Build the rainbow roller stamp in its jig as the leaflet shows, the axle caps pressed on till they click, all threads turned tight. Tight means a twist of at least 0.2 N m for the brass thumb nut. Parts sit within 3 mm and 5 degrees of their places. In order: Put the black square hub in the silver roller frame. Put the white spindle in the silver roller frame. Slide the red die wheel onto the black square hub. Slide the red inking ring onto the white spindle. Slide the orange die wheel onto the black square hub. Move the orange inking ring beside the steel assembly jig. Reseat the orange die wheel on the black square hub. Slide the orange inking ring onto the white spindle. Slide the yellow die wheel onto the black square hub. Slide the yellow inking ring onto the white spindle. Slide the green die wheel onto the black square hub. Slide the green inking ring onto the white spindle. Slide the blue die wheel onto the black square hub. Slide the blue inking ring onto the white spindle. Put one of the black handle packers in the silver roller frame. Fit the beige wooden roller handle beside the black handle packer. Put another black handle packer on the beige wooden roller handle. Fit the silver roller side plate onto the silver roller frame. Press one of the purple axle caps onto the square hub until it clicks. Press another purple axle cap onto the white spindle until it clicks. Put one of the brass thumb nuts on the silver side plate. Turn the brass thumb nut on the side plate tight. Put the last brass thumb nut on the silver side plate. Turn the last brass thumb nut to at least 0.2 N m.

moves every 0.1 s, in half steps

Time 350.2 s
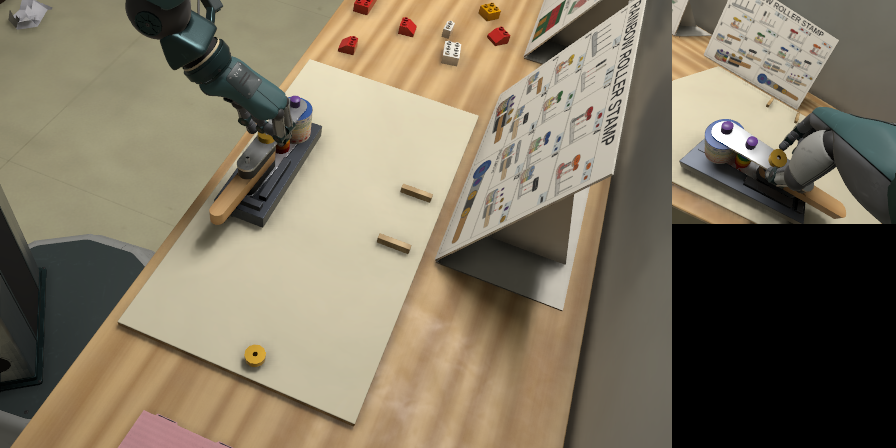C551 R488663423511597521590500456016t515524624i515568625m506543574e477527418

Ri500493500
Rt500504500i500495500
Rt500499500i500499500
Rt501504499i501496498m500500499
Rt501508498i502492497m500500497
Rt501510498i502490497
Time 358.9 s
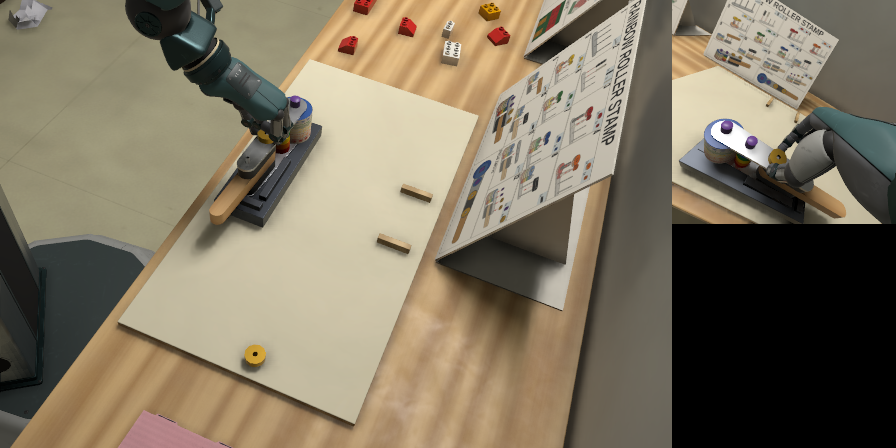C551 R488663422511597521590500456011t516528624i516565625m507544565e477527417

hold
hold
Rt500513497m500501498
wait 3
Rt501510498i501491498m500500501
Rt500498500i500502500m500500502
Rt499495500i501505500m500500503
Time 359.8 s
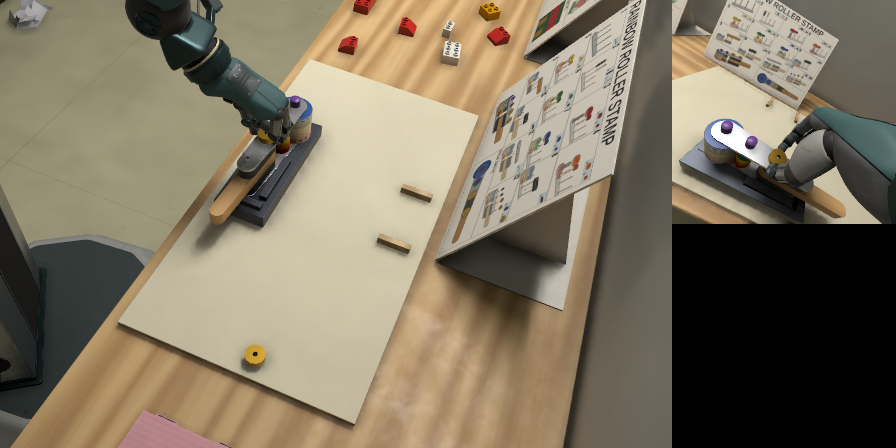C551 R488663422511597521590500456014t515527625i515566626m507545564e477527417

Rt494496500i505503500
Rt489501500i511499500m500500502
Rt485506500i514495500m500499502
Rt488508500i512493500
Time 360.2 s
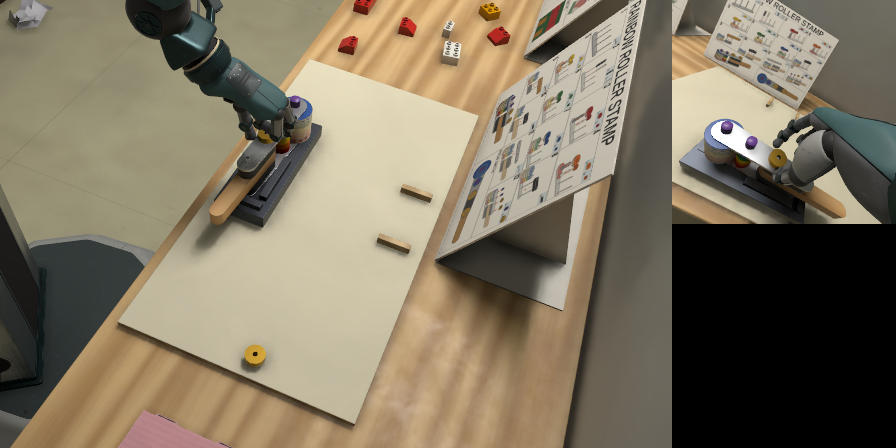C551 R488663423511597521590500456012t502527625i529565626m507544567e477527418

Rt496509499i504492499m500500502
Rt505512499i497489498
Rt509514498i492487496
Rt511508499i494491497
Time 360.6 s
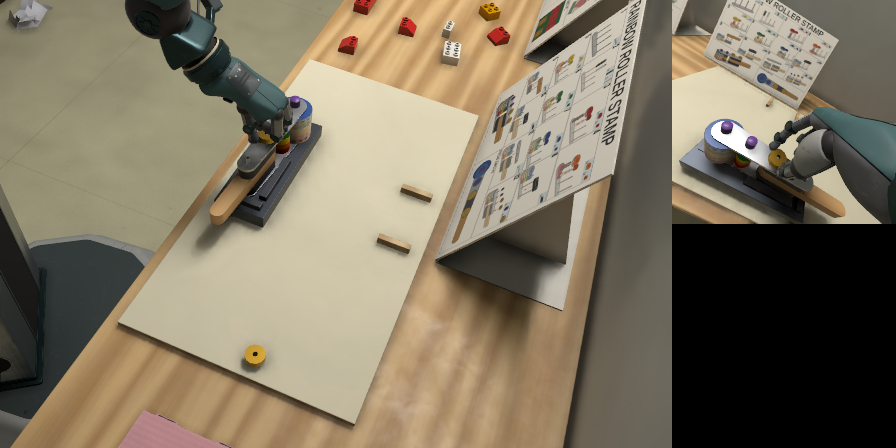C551 R488663422510597521590500456002t502534625i529558625m507544568e477527418

Ri494491497m500500501
Rt511508499i494491497
Rt511508498i493492496
Rt513508498i493491496
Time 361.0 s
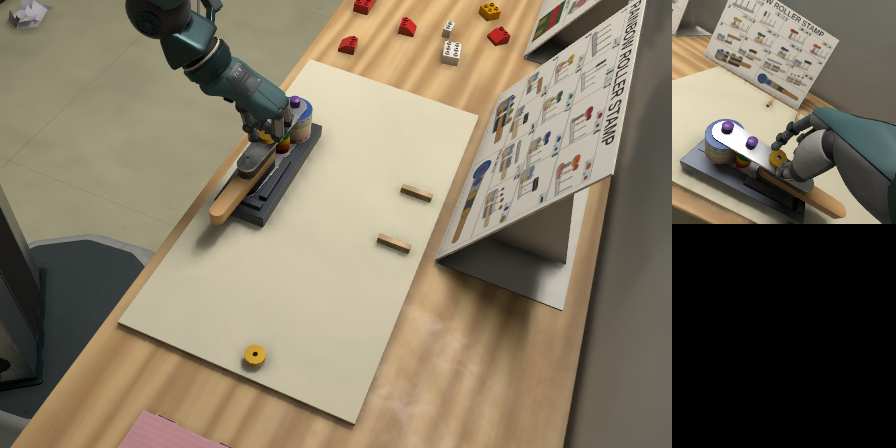C551 R488663423511597521590500456004t502533624i525560625m507544569e477527418

Rt514509497i493491496
Rt516509497i494490496
Ri494490496
Rt516511498
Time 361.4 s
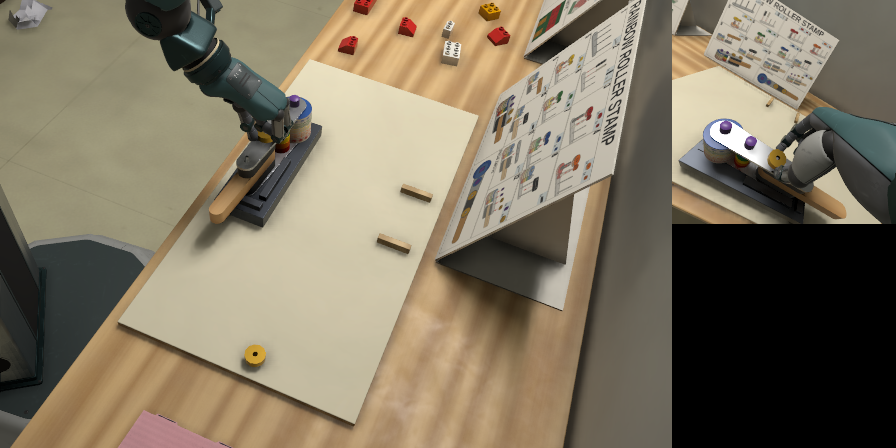C551 R488663422511597521590499457008t505530623i517562625m507544569e477527418

Rt512497501i497502500
Rt512495501i498505500
Rt511493501i499506500
Rt501496500i502503500
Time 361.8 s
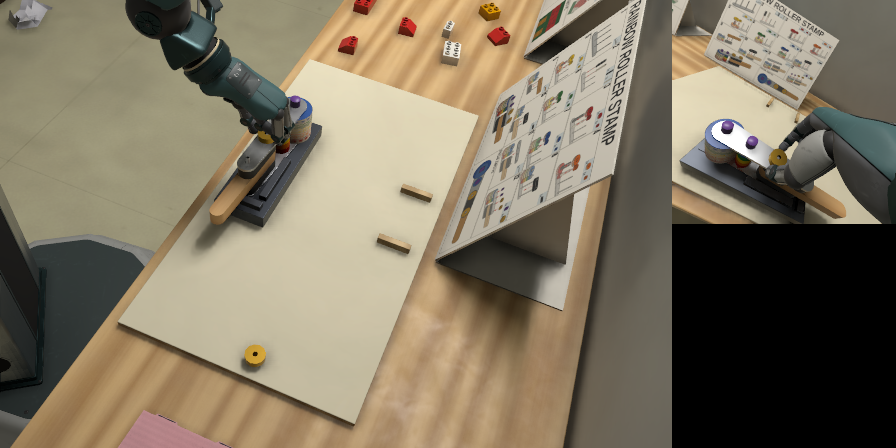C551 R488663423511597521590500456017t516525624i515568625m507545569e477527418

Rt492499500i509501500
Rt485504500i514496500
Rt484508500i514493500
Rt491509500i508492500
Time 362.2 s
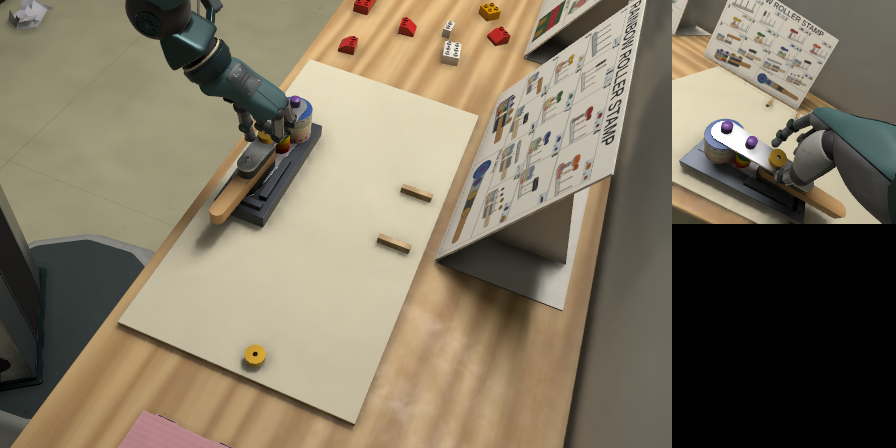C551 R488663423511597521590500456011t500528625i531564626m507545569e477527418

Rt501511500i500490499
Rt509514499i494487497
Rt510514498i492488496
Rt511508499i494491497
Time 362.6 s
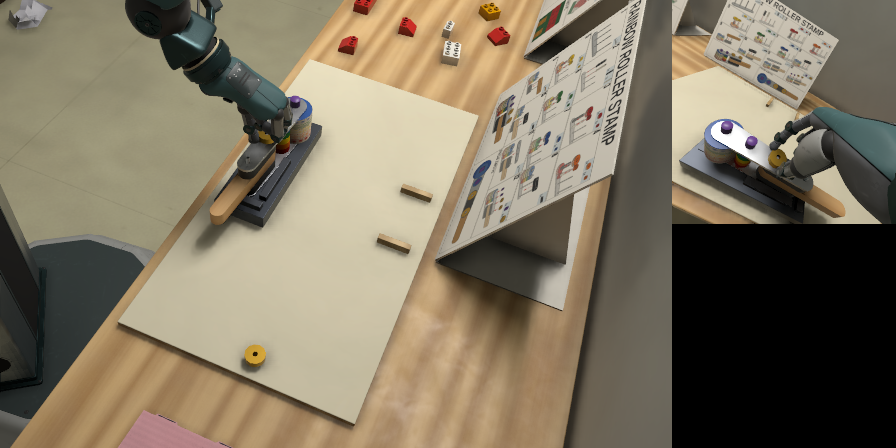C551 R488663423510597521590500456002t502534625i529559625m507545569e477527418

hold
Rt511508499i494491497
Rt512508498i493491496
Rt513508498i493491496
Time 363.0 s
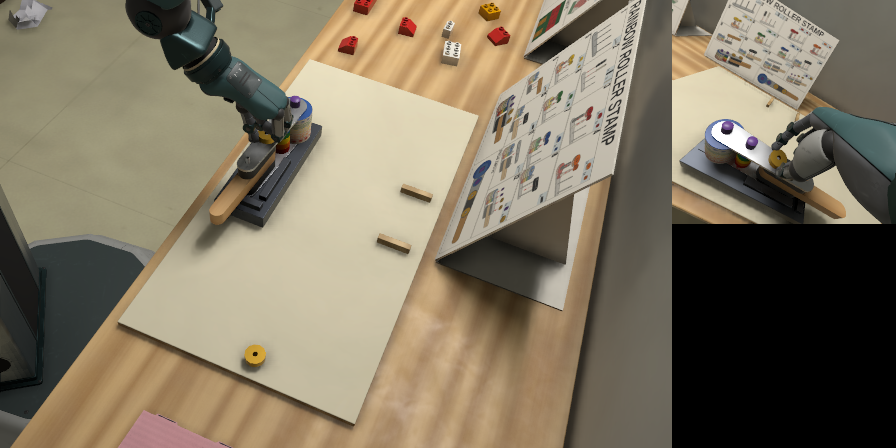C551 R488663423511597521590500456005t502533624i525561626m507545569e477527418

Rt515509497i494491495
Ri494490496
Rt516510497
Ri497489497
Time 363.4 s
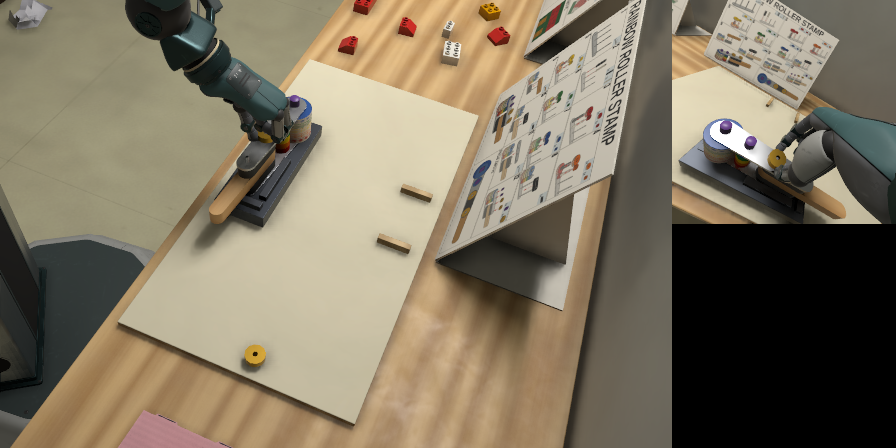C551 R488663422511597521590500457008t505531623i518563625m507545569e477527418

Rt511507499i499492498
Rt510499500i499501499
Rt510493502i500506500
Rt509494501
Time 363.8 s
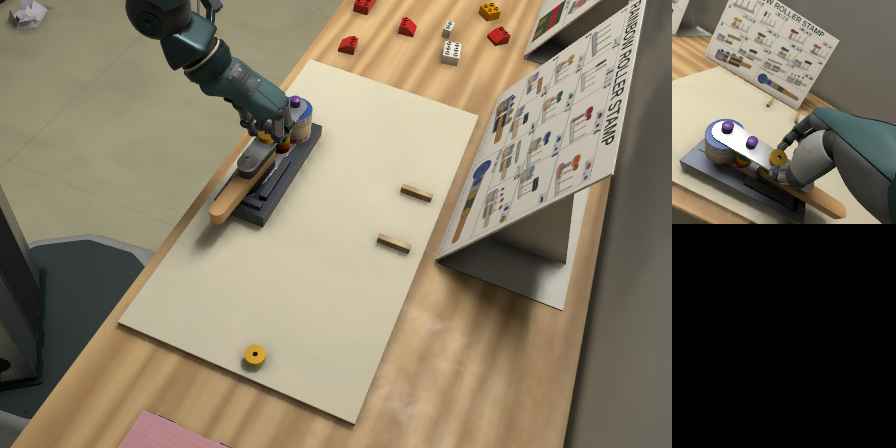C551 R488663423511597521590500457015t513526624i517567625m507545569e477527418

Ri499503500
Rt501498500
Rt501499500
Rt500501500
Rt500501500m500499503
Rt501500500i499501500m500499505
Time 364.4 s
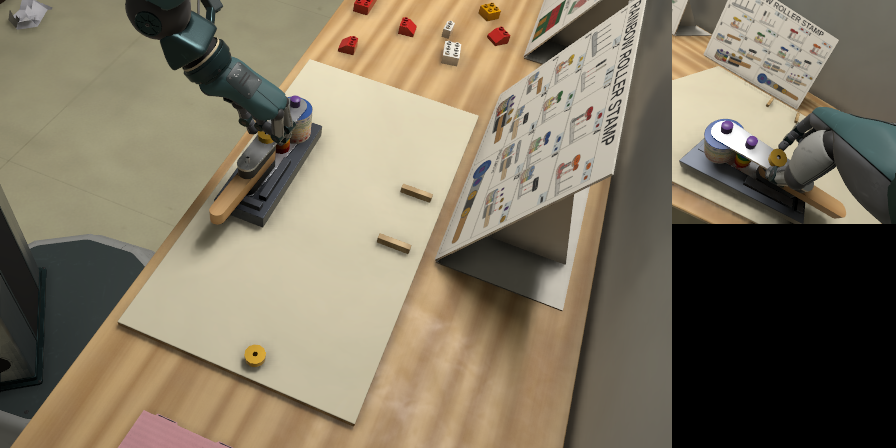C551 R488663423511597521590500456017t515524624i516569625m507544570e477527418

hold
R500494500
R500482500
R499470497502502501500
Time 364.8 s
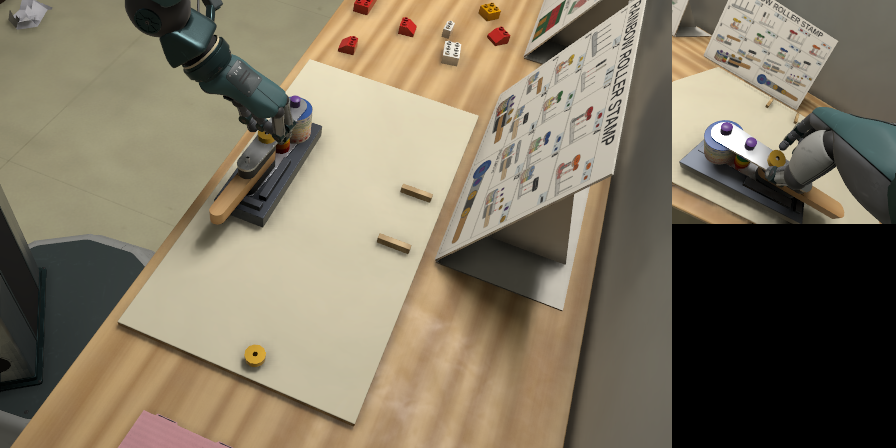C551 R488661423511597521590500456018t515524624i515570625m507543574e477526418

R499460491
R502466473497504501500t500495500i500505500
R502486447495508502500
R503508424494514504500
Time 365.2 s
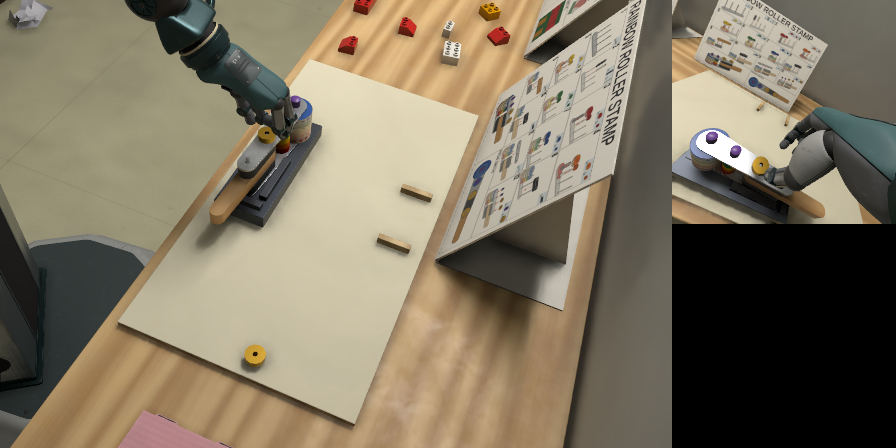C551 R488655417510598519588500453023t515520624i515574625m507543574e474519413

R503522406493516506500
R503528396491516505500
R502528393491516505500
R500530392491514505500
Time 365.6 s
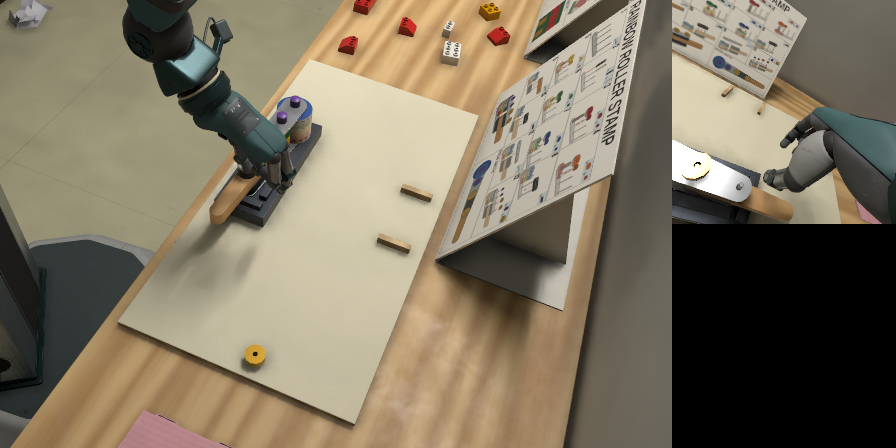C551 R489661396509599513582501443025t515519624i515575625m507543574e470522398

R500528392491512505500
R501528390491512505500
R501528390493512506500
R500528392493510506500
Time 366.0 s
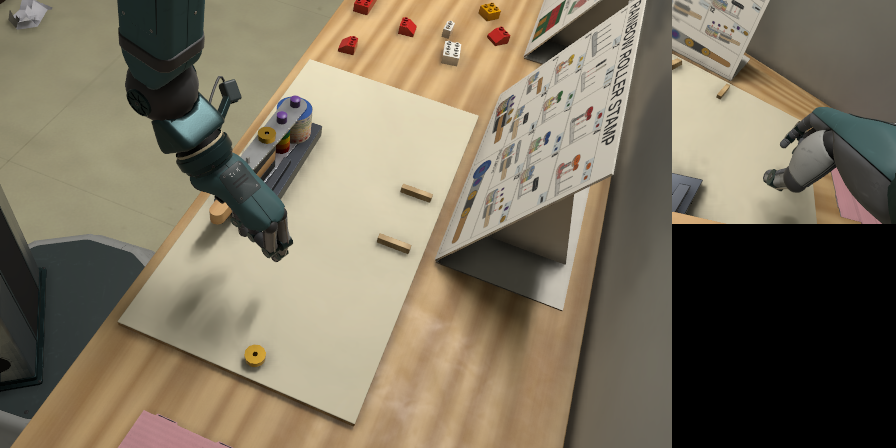C551 R490667373505600507576501435025t515519624i515575625m507543574e464527384

R500528392493508506500
R501528397493506506500
R500524405493506506500
R497520421494504504500
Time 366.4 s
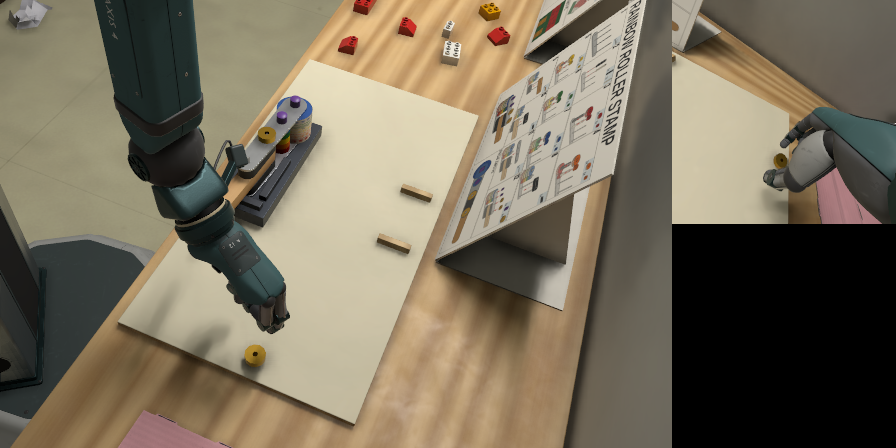C551 R490673352501600503573501432025t515519624i515575625m507543574e458533375

R498512445495502502500
R498508469
hold
R500500496
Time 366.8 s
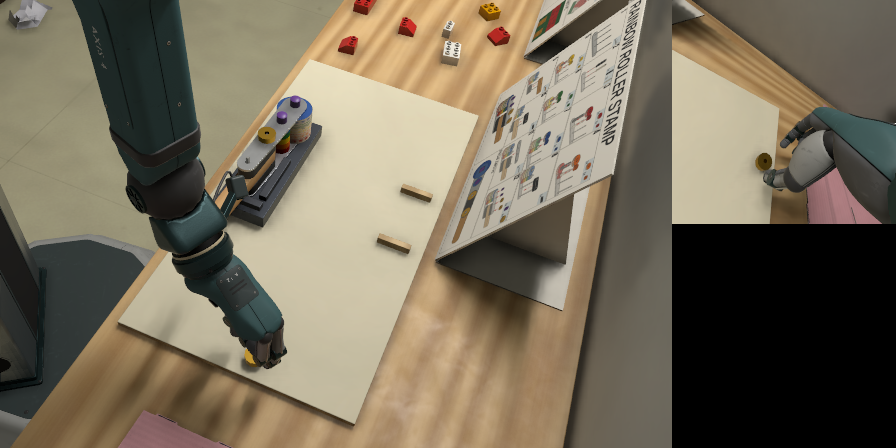C551 R490675344499600501572501431025t515519624i515575625m507543574e456536372

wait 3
R500500500500500500500
hold
hold
R499508502
R500516504
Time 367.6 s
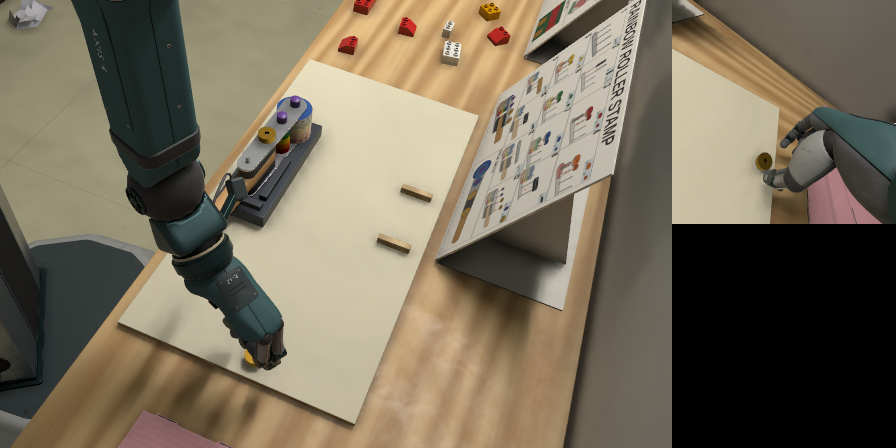C551 R490677344500600501572501431025t515519624i515575625m507544574e456536371

R504526506500498500500
R505532504t500506500i500495500
R503530503
R503520503t500506500i500495500
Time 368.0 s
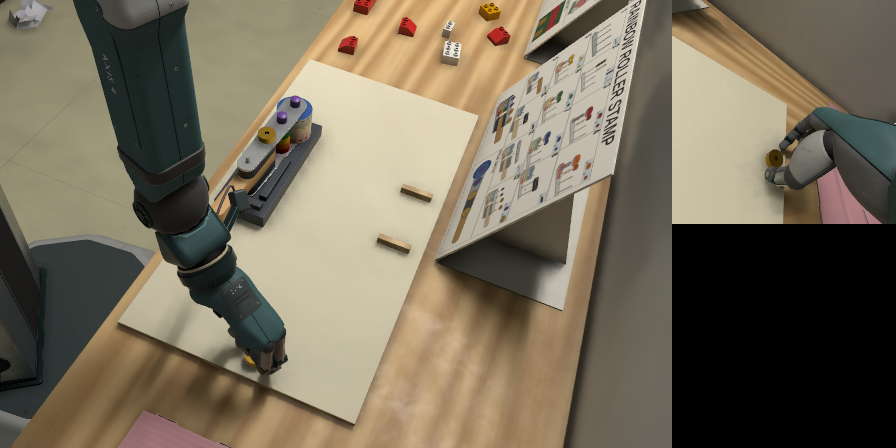C551 R491683345499600501573501431018t515524624i515571625m507543574e456542372

R501510503t500504500i500495500
Rt500504500i500495500
R500500500t500504500i500495500
Rt500504500i500495500
